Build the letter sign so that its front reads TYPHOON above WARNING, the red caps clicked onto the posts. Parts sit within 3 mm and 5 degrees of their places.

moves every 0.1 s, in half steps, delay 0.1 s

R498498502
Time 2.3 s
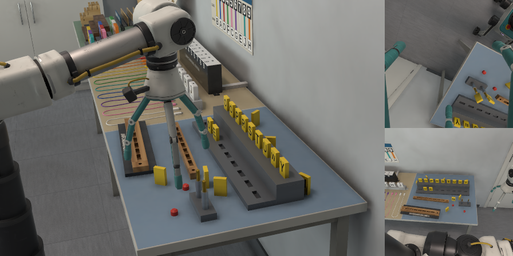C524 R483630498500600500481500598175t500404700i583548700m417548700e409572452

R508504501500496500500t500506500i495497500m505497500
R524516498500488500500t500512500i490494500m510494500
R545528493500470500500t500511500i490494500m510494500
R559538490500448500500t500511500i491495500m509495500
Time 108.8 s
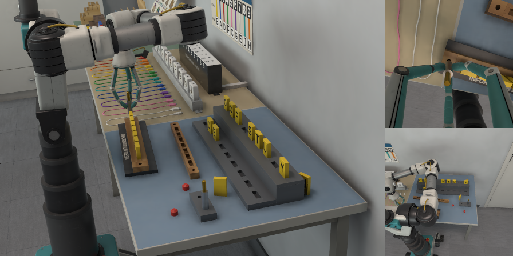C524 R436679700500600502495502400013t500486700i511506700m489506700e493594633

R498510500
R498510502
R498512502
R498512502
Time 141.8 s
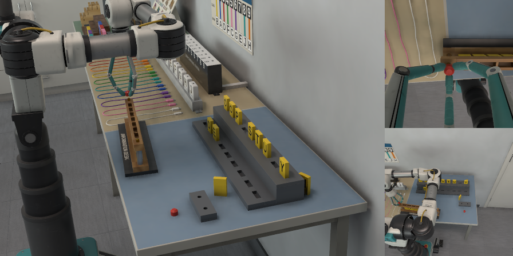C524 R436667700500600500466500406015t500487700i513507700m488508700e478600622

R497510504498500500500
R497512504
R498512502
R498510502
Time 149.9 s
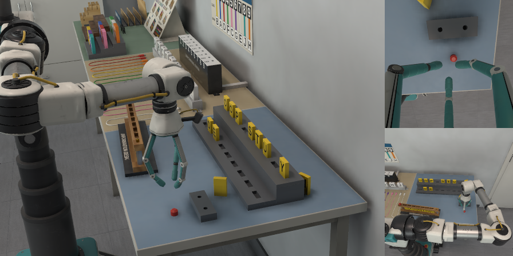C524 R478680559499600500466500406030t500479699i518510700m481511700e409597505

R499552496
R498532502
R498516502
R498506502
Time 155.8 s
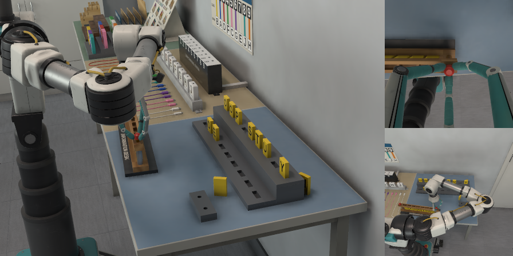C524 R452670616499600500466500406015t500487699i512507700m488507700e451605528

R498508502
R498510502
R498508502
hold
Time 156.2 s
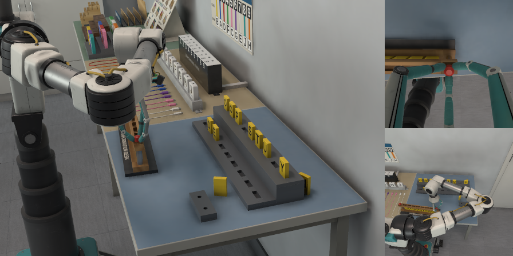C524 R452672616499600500466500406015t500487699i512507700m488507700e451606528

hold
Rt500500501i499500500m501500500
R498498502t500500501
Rt500500499i501500500m501500500
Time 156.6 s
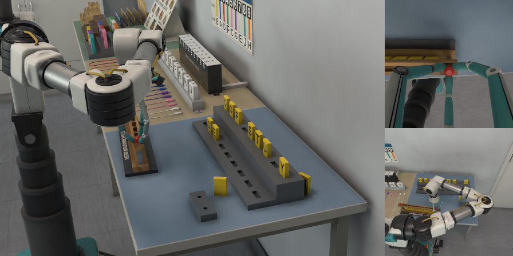C524 R452672616499600500466500406016t500486700i512507700m487508700e451606528

Rt500500499i501500500m500500499
Rt500499500i501501500m499500500
Rt500498500i502501500m498501500
Rt500496500i503502500m497502500
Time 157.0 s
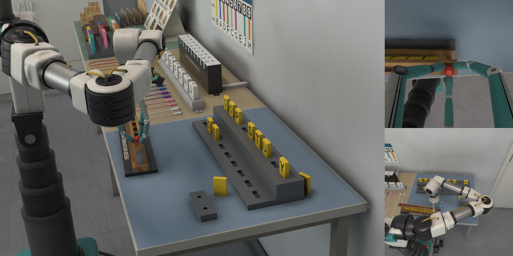C524 R452672616499600500466500406019t500485699i514508700m486508700e451606528

R498494502i503502500
R496486501
R496476501m499500500
R496474501t500499500
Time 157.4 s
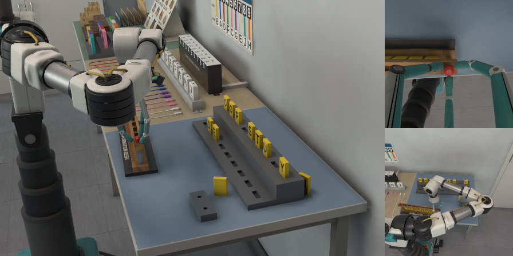C524 R451671616499600500466500406026t500481699i517510700m483510700e451606528

R496478501
R496486501
R498492502
hold
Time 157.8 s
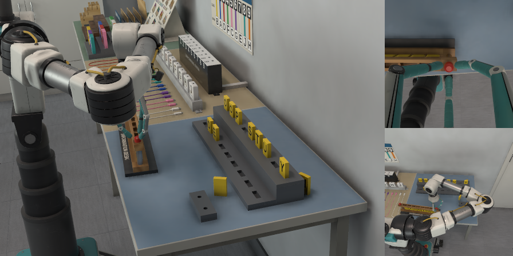C524 R451668616499600500466500406026t500480699i517510700m483510700e451604528

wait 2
Rt500502500i497498500m503498500
Rt500505500i495497500m505497500
R498496502i495497500
Rt500505500i495497500m505497500
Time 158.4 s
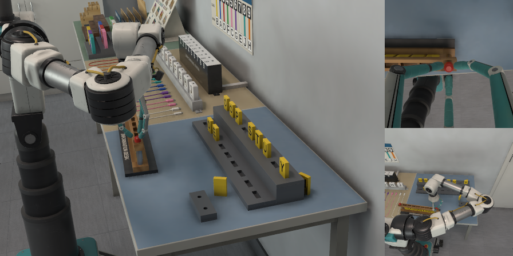C524 R451668616499600500466500406020t500483699i514508700m486508700e451604528

Rt500505500i495497500m505497500
Rt500505500i495497500m505497500
Rt500505500i495497500m505497500
Rt500505500i495497500m505497500
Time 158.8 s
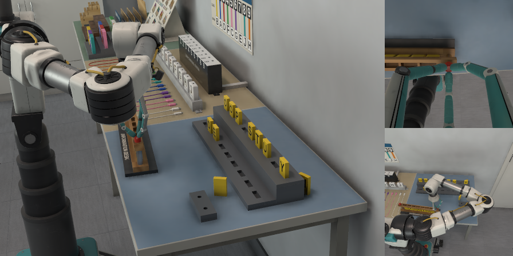C524 R451668616499600500466500406006t500490699i508504700m492505700e451604528

Rt500505500i496498500m505498500
Rt500505500
Rt500504498i493496497m507496497
hold
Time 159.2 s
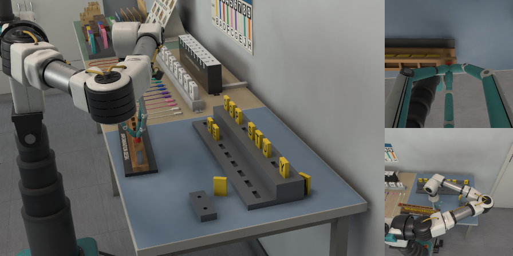C524 R451668616499600500466500406000t500494700i505503701m495503701e451604528

R498500502
R498504502
R498508502
R498510502
R498514502
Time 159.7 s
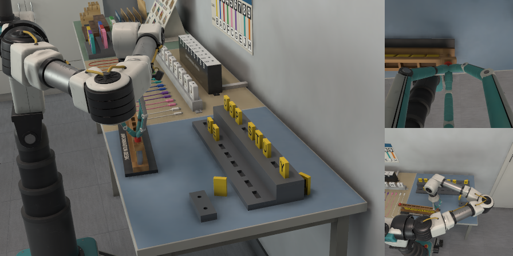C524 R451668616499600500466500406000t500494699i505502700m495502700e451604528

R498516502
R498518502t500506498i490495496m509495496
R497518504m510495496
hold
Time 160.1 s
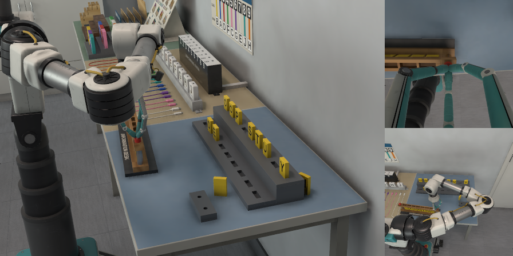C524 R451669616499600500466500406000t500494699i505502699m495502699e451605528

Rt500506498
hold
hold
R502492500t500503499i493496498m507496498
R512472502t500492500i504503500m496503500
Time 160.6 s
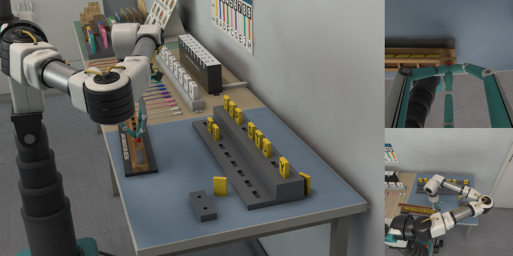C524 R451669616499600500466500406000t500494699i505502699m495503699e451605528

R538462503500504500500t500481501i516510501m484510501
R566460505500510500500t500478501i520512501m480512501e502482502
R600472507500524500500e507486507
R626484508500538500500
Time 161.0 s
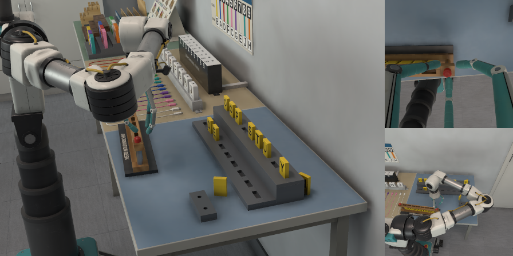C524 R459664616499600500463500407039t500473700i522513700m478513700e452603529

R642492509500550498500
R648498507498556498500
R651500506498556498500
R651502506498556498500
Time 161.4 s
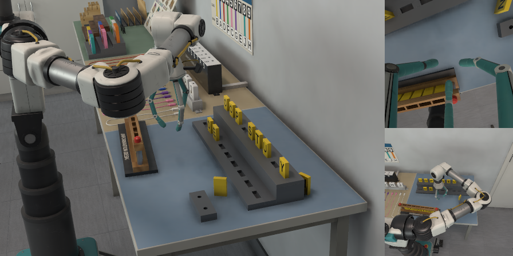C524 R482663617498600500439499421046t500470700i525515700m475515700e456603533

R650502508501558496500
R650504508501558496500e539496554
R650504508501558496500
R650506508498556498500
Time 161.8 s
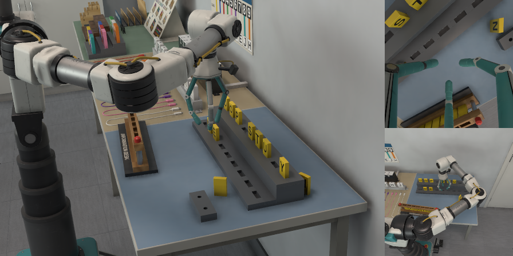C524 R508664618498600500417499445046t500470700i525515700m475515700e462603541

R646510507499552496500
R636514508499544496500
R610520506499530496500
R580520504499518496500
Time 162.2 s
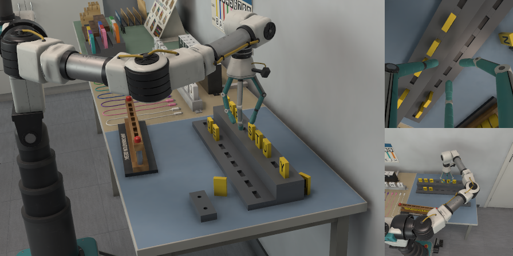C524 R532666618498600500405499470046t500470700i525515700m475515700e470603553

R548520502
R526516501
R510510503500500498500
hold
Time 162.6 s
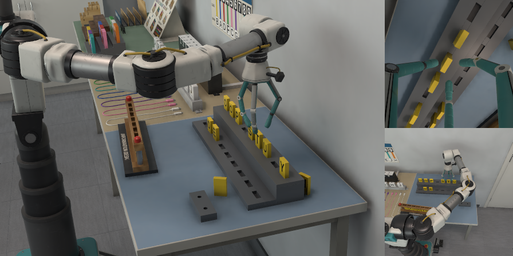C524 R540669619499600500403499475046t500470700i525515700m475515700e473603560

hold
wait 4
R496496499
hold
hold
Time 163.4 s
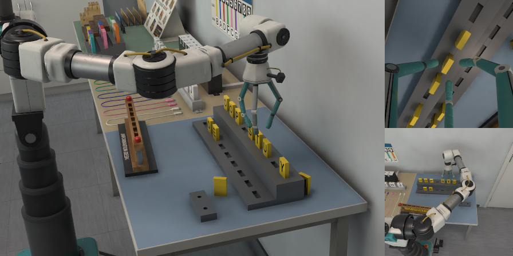C524 R541670619500600500403500475046t500470700i525515700m475515700e473604561

hold
R496512501t500503500i497498500m503498500
R496528501t500505500i495497500m505497500
R496542501t500505500i495497500m505497500
R498544502t500505500i495497500m505497500
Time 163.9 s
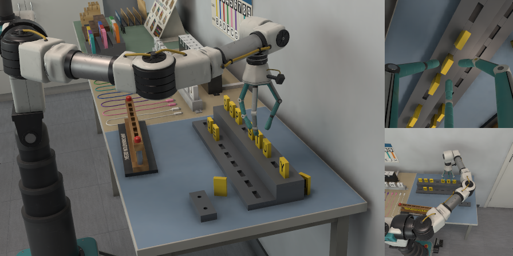C524 R540672619500600500403500475040t500473700i522513700m477513700e473605560

R498536502t500505500i495497500m505497500
R498524502t500505500i495497500m505497500
Rt500505500i495497500m505497500
Rt500505500i495497500m505497500
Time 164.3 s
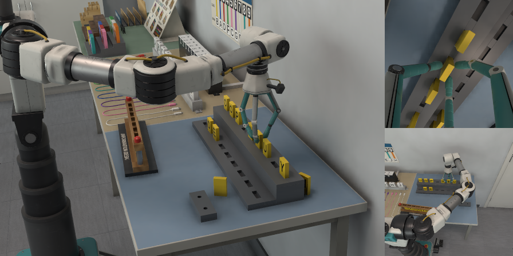C524 R540679619500600500403500475023t500481700i515509700m485509700e473608560

Rt500505500i495497500m505497500
Rt500505500i495497500m505497500
Rt500500499i499499499m505497499
Rt500499499m506496499
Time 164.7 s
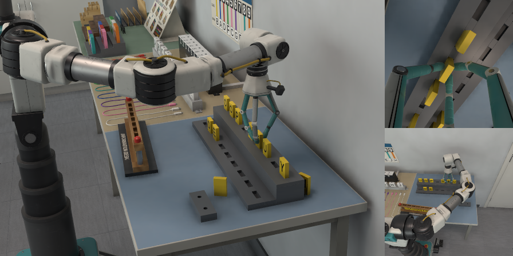C524 R540679619500600500403500475014t500485700i511507700m489507700e473608560

Rm506496499
Rt500506499i495496498m503497498
R496484501t500510497i489493496m508494495
R496462501t500514496i484491494m514491493
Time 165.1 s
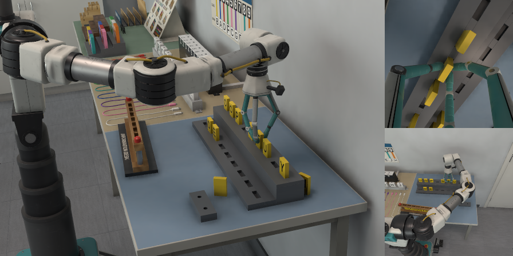C524 R540679619500600500403500475011t500483699i510506699m494505700e473608560

R489440507i488491495m513490494
R476428517t500514496m511490495
R454430530t500513496
R431438545500502500500
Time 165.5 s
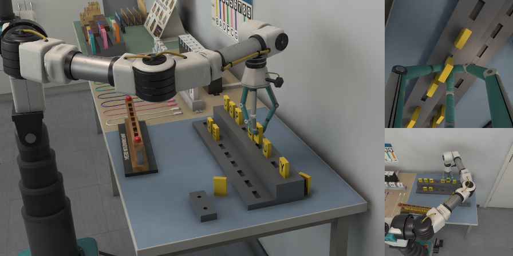C524 R539672619500600500403500475006t500485699i505505698m496505698e473605560

R407450560500502498500
R387460574
R374474582500502498500
R368482585i491491496m510489495
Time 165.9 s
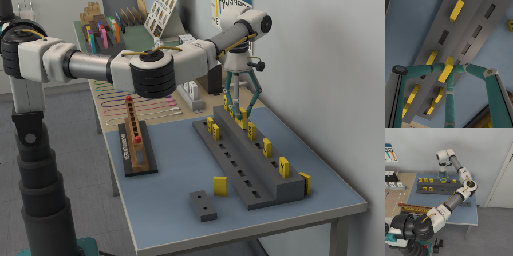C524 R526663628501600500403501476006t500485699i505505698m496505698e472602558

R365490587502504500500e506500513
R363492589502504500500
R363492591
R363492591500502500500i491490495m509488495
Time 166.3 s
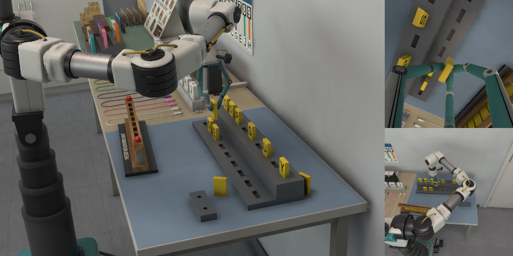C524 R505661643503600501403503478006t500485699i506504698m496505698e473602560

R363492589500502500500
R363492589500504498500
R363492589
R363492589500504498500
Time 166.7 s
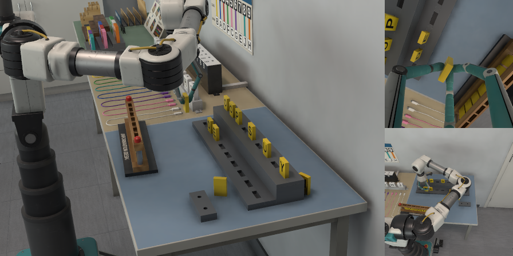C524 R483660658504600501402504479006t500484699i506504698m496504698e477602570

R363494589
R363494589502504500500e514474609
R363498589e507464618
R365502587502502500500t500514495i492491496m508488495
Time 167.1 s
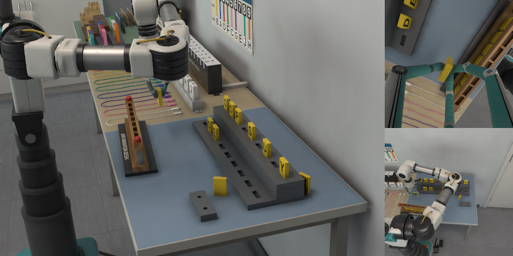C524 R461659673505600501402505481006t500484699i506504698m496504698e481601588

R379508577
R405516560
R436516542500502500500
R461518523
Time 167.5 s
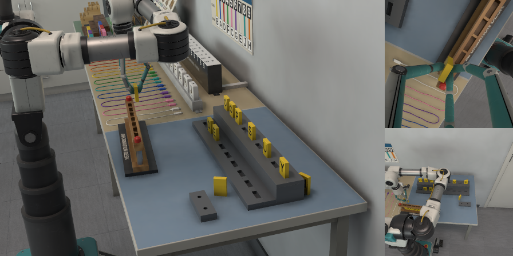C524 R440661687505600501402505482006t500484699i506504698m496504698e480598611

R478514511
R489508505
hold
hold
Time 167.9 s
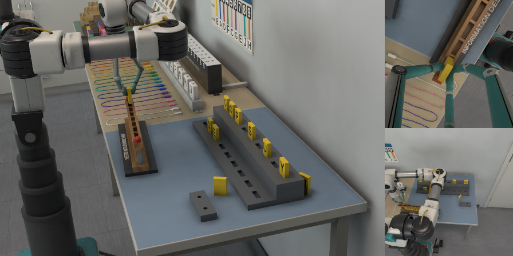C524 R437663689505600501402505483006t500484699i506504698m496504698e480599613

Ri493491496m507488495
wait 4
R500500502t499515495i494491497
hold
hold
hold
